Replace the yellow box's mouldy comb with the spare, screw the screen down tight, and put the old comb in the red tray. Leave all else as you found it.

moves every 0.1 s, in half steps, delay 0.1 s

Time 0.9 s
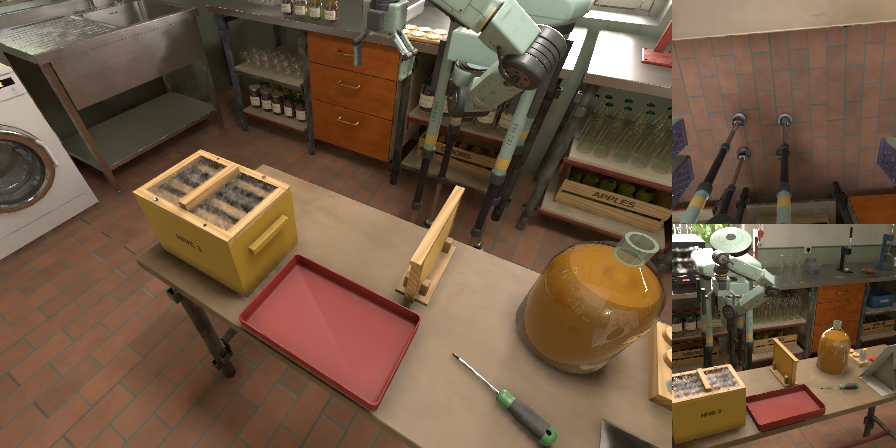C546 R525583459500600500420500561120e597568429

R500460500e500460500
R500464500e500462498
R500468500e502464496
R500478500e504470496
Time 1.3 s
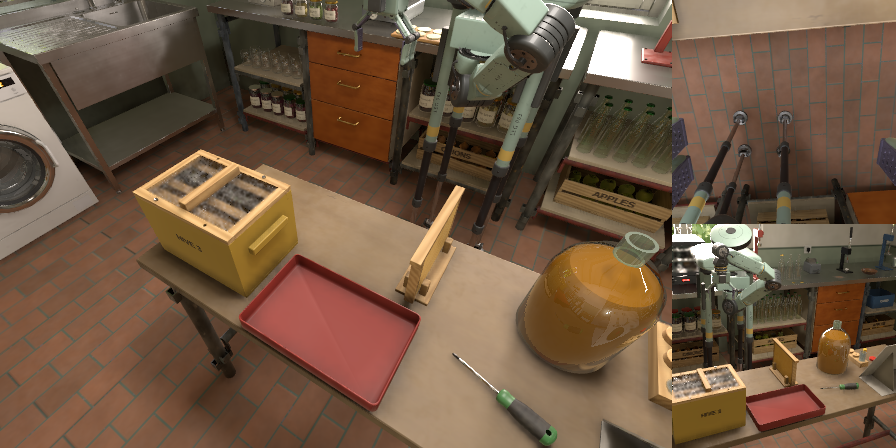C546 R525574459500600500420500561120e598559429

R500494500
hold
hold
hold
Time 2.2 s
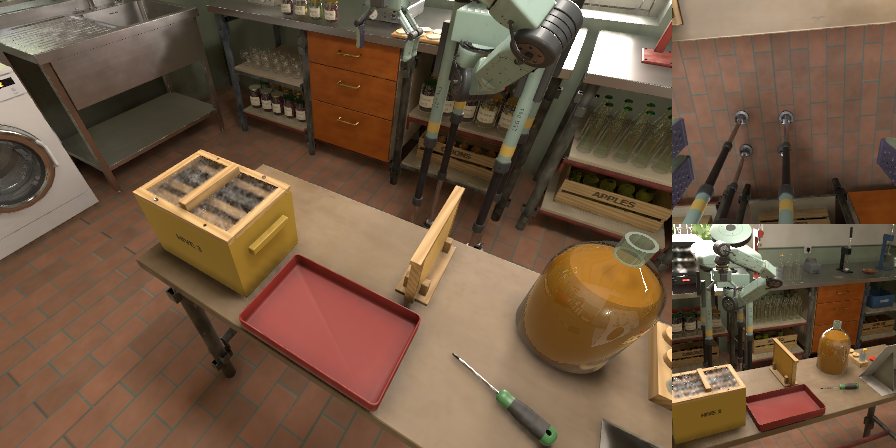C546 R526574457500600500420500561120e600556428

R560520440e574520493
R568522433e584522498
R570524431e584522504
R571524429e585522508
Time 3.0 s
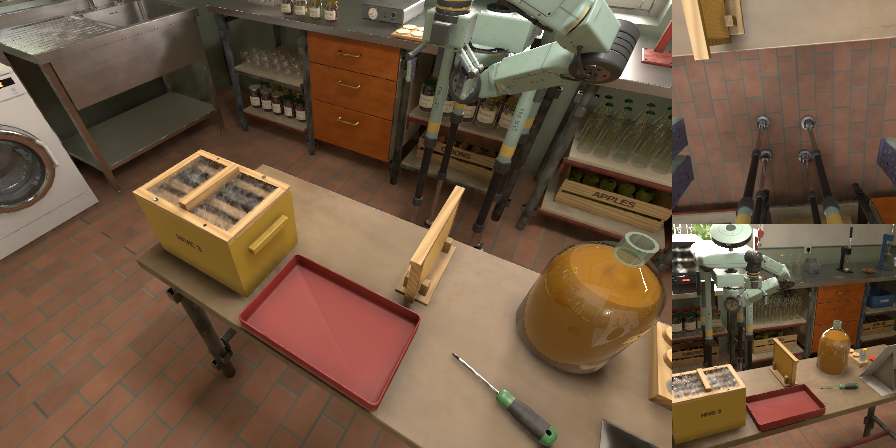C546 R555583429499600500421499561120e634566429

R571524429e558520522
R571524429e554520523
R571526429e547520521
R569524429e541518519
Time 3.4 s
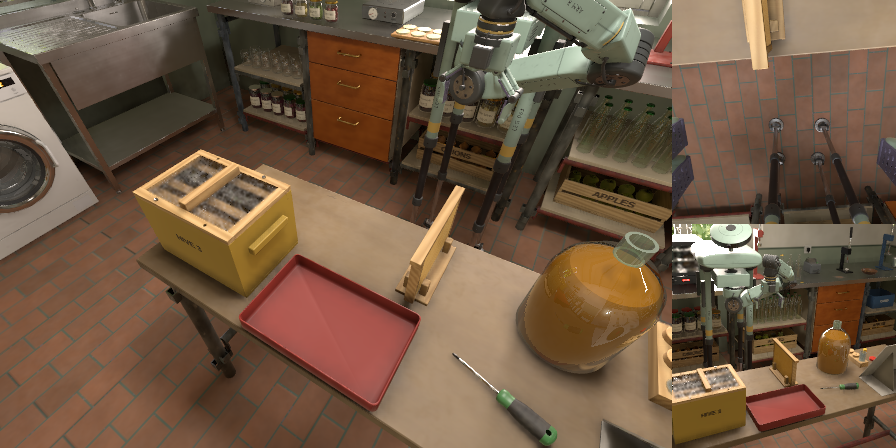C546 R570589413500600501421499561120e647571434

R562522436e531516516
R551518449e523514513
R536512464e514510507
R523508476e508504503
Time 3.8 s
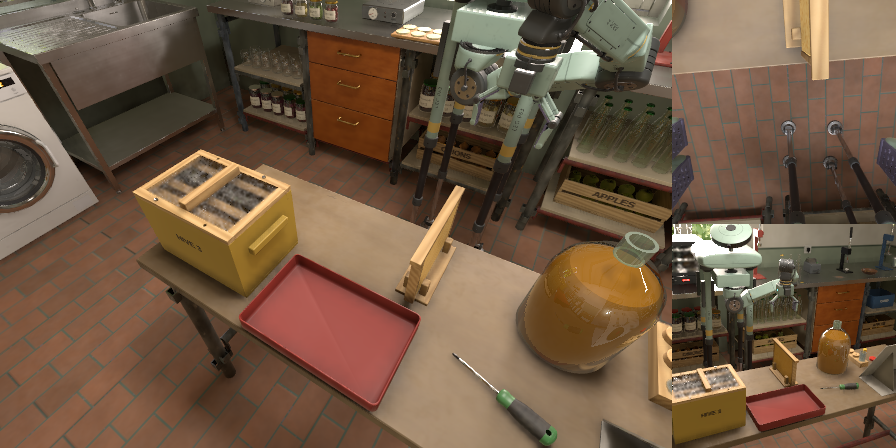C546 R584594400500600501421499561120e655575437

R509504489
hold
hold
hold
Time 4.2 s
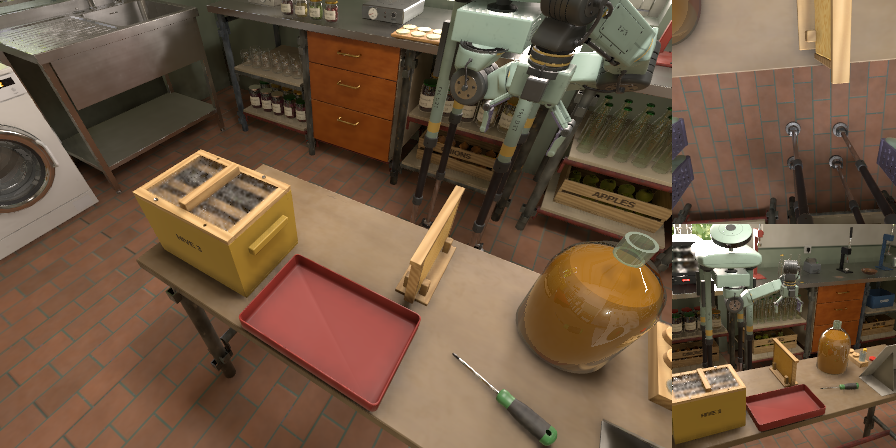C546 R587595396500600500421500561120e656576438

hold
hold
B502498502
B506493506
B510488511
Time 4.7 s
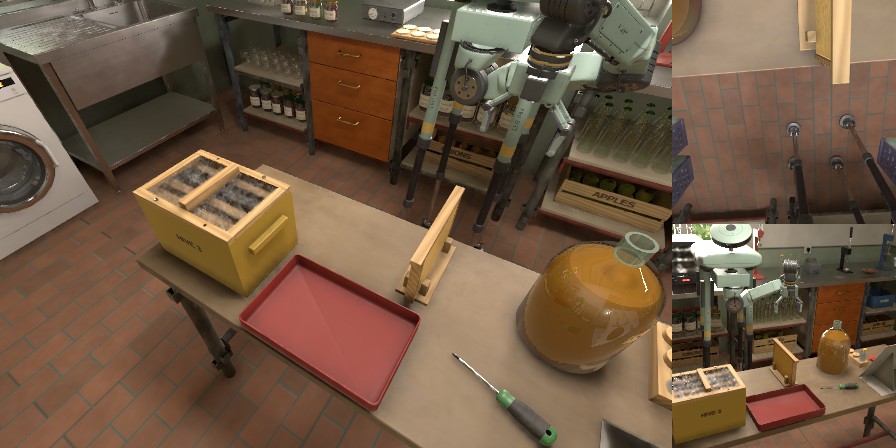C546 R587595396500600500420500560120e656575438

B514484515
B517480518
B521476522
B524472525
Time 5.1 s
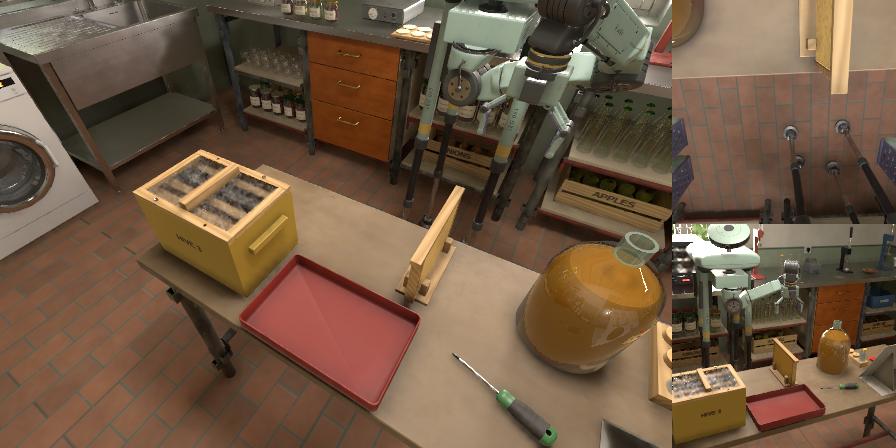C546 R585595394500600500418500557120e652575438

B528468529
B530466531
B532464533
B535462536
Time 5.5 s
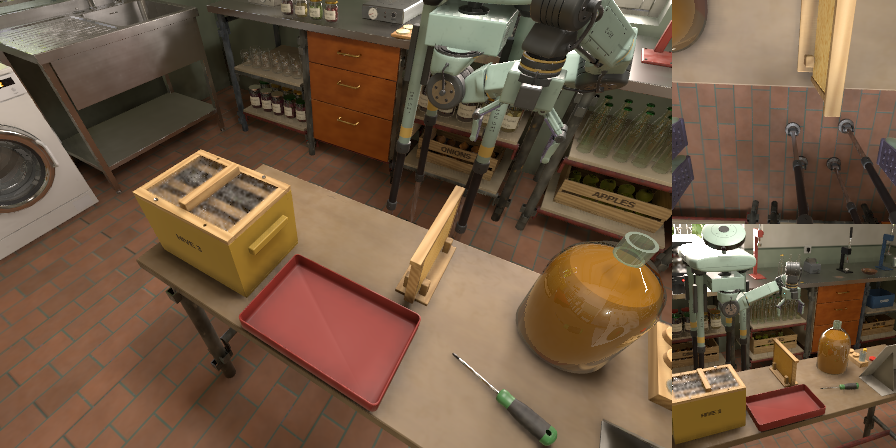C546 R580595389500600500413500550120e643575439

B536461537
B536460538
B537458539
B537458539
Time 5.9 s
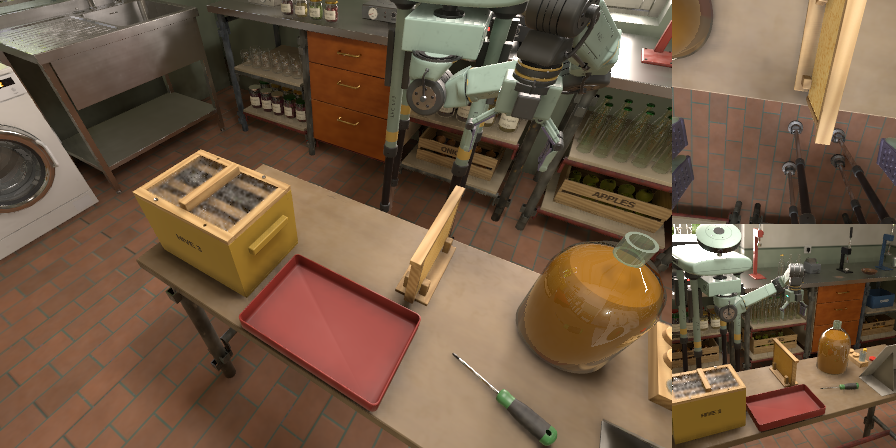C546 R575595381500600500408500540120e632575438

B537459538
B536460537
B535462536
B532464534
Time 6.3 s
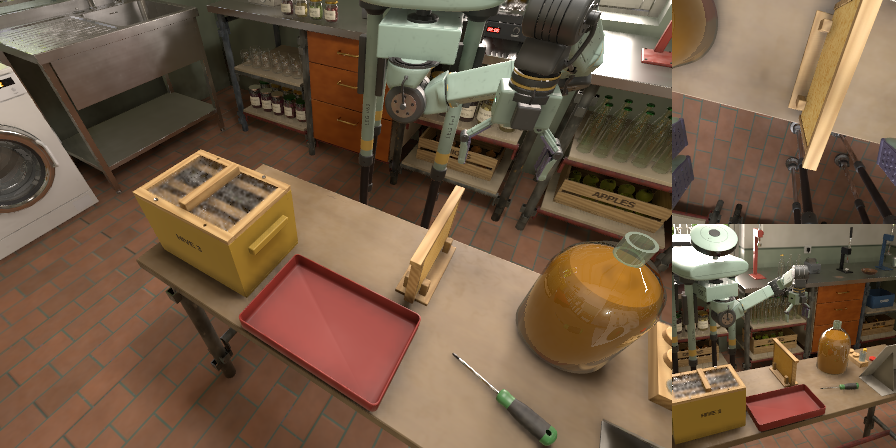C546 R571595372500600500404500529120e620575436

B530466531
B527469528
B524473525
B521476522
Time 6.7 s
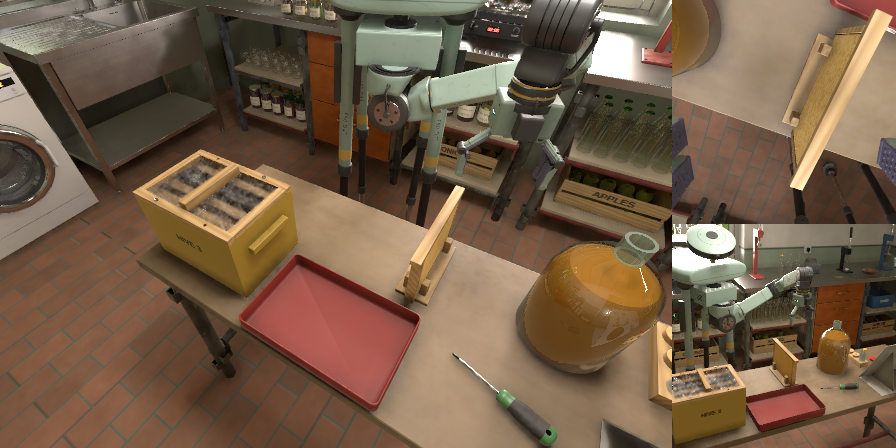C546 R568595365500600500402500519120e611575433

B518479519
B514484515
B509489511
B506493507
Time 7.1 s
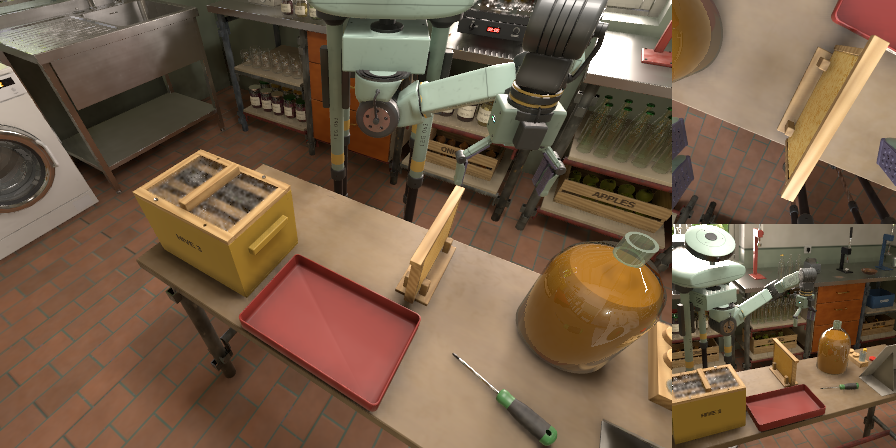C546 R566595360500600500401500513120e605575430

hold
hold
hold
hold
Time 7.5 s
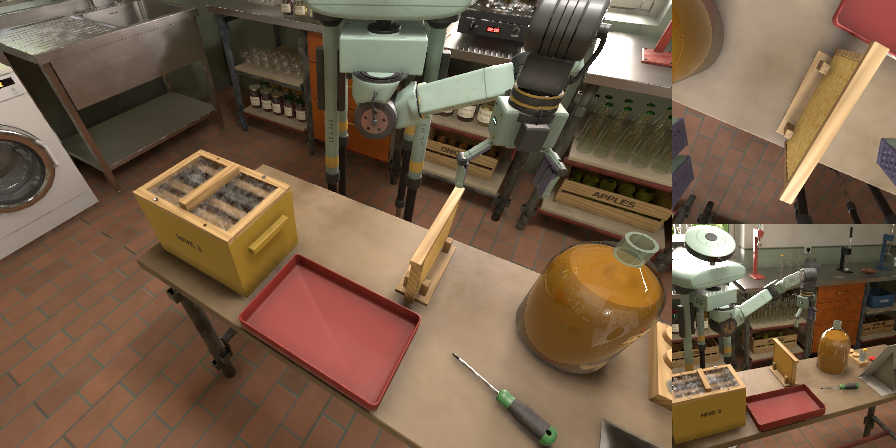C546 R566595359500600500401500512120e604575430

hold
R501504490500496500500e496492498
R502510476500492500460e492486495
R503518454500484500460e486490477
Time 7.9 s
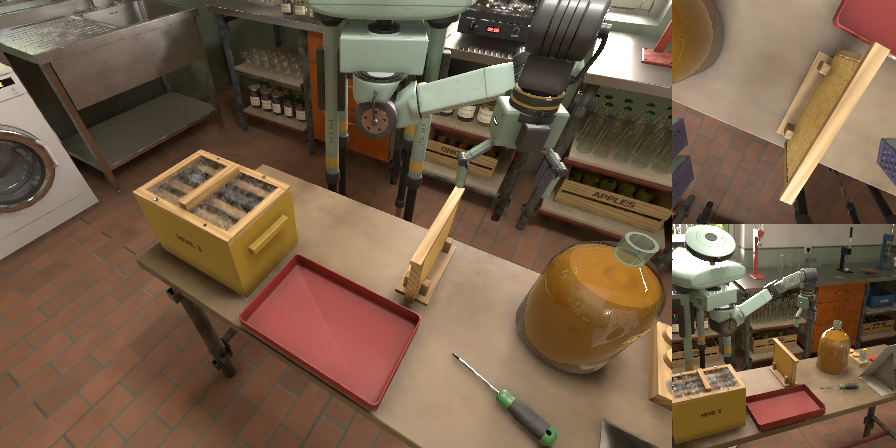C546 R566595359500600500401500511120e604575430

R504524436500476500460e483496461
R505530418500472500460
R506534407498468500463
R508538403498464498500
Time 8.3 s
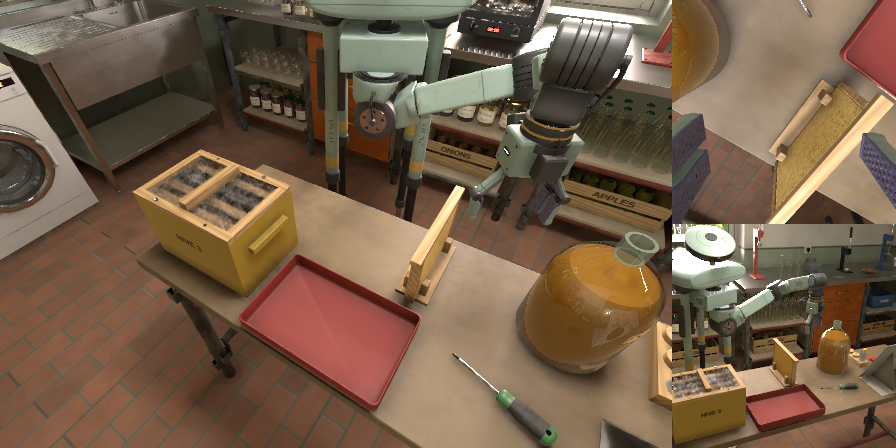C546 R567599348500600501400500497102e600573422

R508540403498464498500
R508544407498466500500
R510552413498468500500
R513562423498472498500
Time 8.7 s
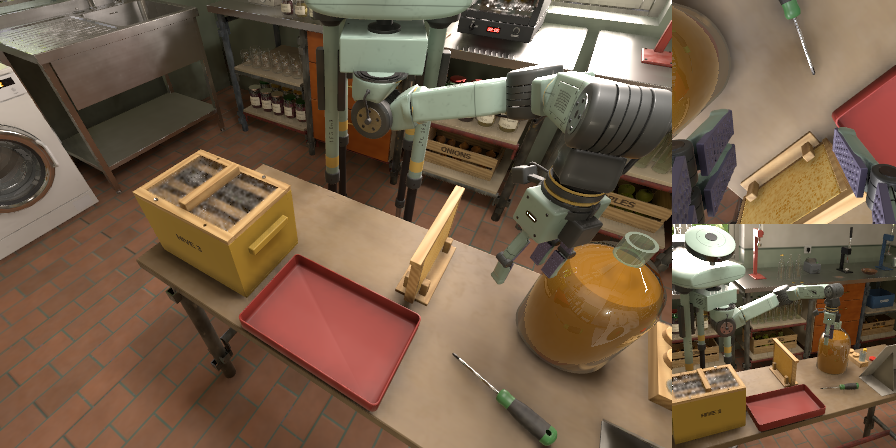C546 R569608327500600501404500472070e592576406

R515572429498474498500
R516578437498476498500
R516582441498476498500
R515574449496480498500
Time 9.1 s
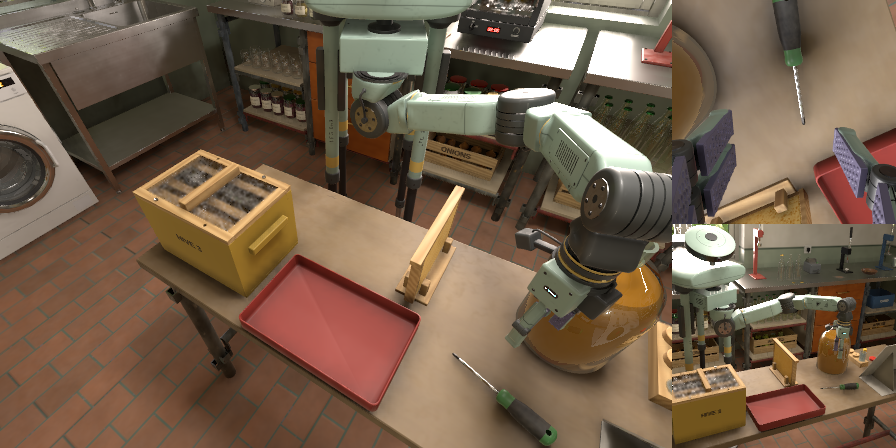C546 R572624309500600501413500450070e586584395

R513564457498482500500
R510546469498486500500
R507530482498492498500
R503512492
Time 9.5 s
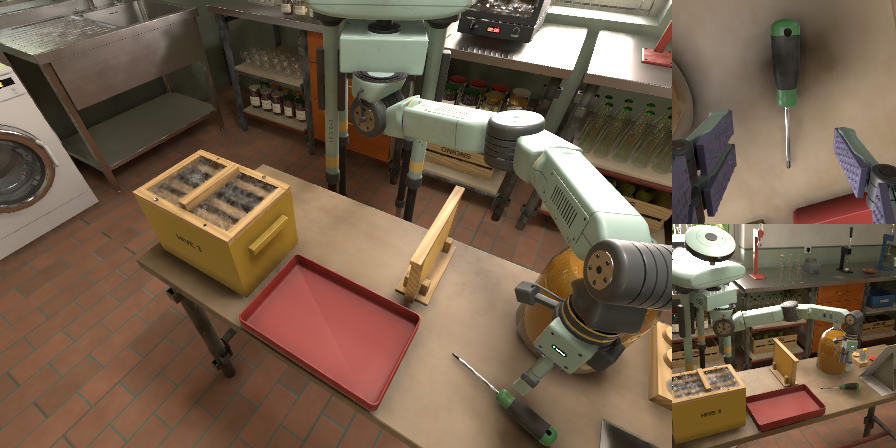C546 R575637300499600501420500440070e581591388

hold
hold
hold
R504512496
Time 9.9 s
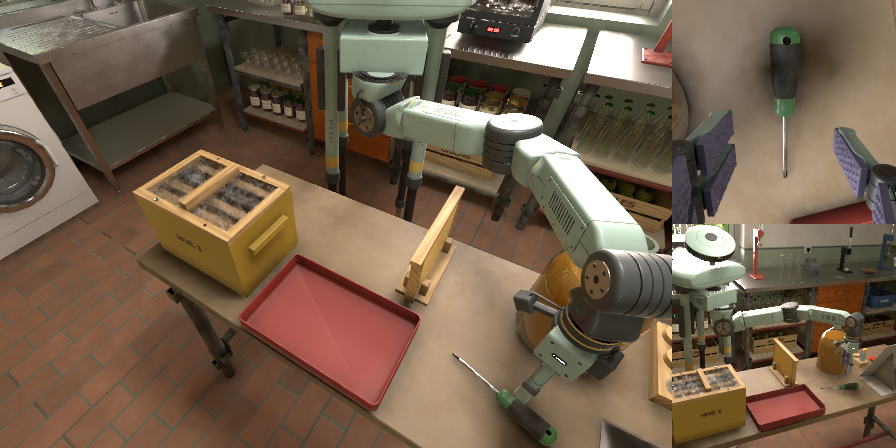C546 R575639298500600500422500438070e580591387

R507526491500500500480
R511546485
R515562479
R517572479500498500500
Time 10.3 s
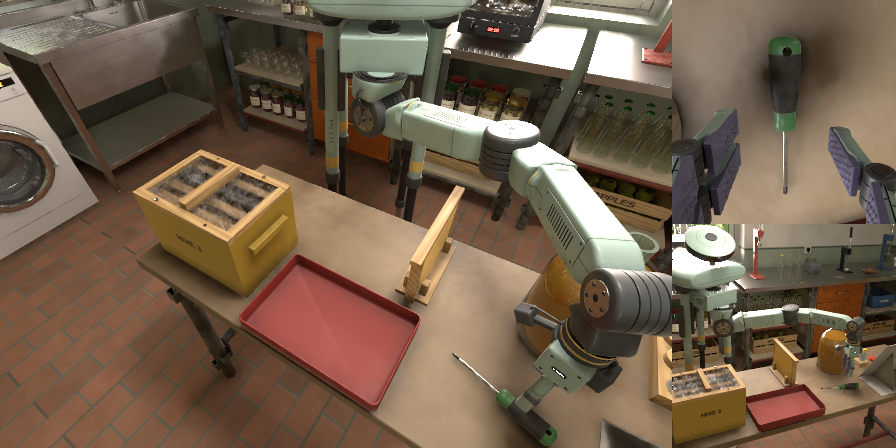C546 R577647296500600500421500438060e579594386

R515576481
R511568487498500500500
R506556494
R502544498
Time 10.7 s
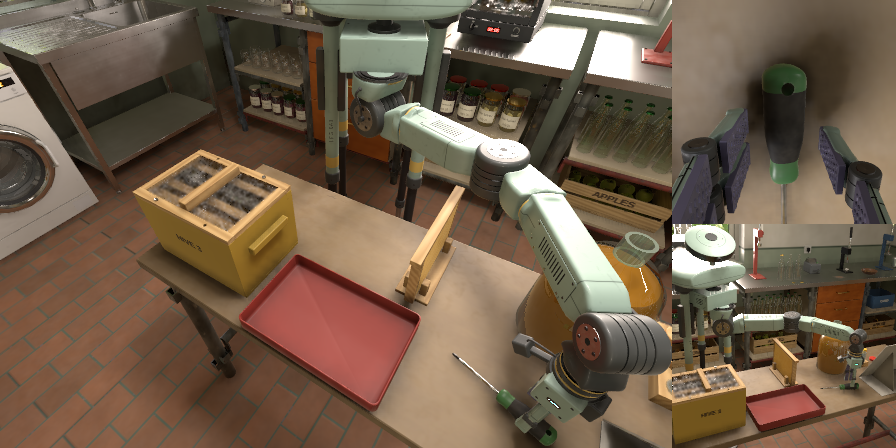C546 R580662292500600500422500437050e576603382

R500532498
R500520500
R500508500
R500504500
